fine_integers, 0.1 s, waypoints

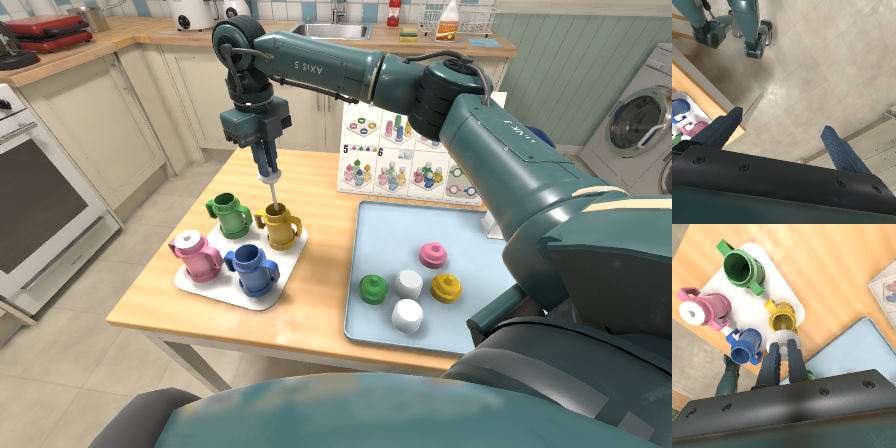R 559 -170 220, -1 0 -100, 30 -95 0, 11. L 262 361 372, 0 0 -100, 0 100 0, 110. Base. Head -32 45. Camera 98 -42 523, 60 -37 -71, -53 -85 0
55872,-16958,22034,31009,4795,-113,1143,26190,36099,37156,2,31416,6,11000,0,0,0,-5543,7870

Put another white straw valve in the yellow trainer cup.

55944,-16790,16249,31041,4677,-69,44,26252,35995,37150,2,31416,-2,11000,47,0,-1,-5495,7863
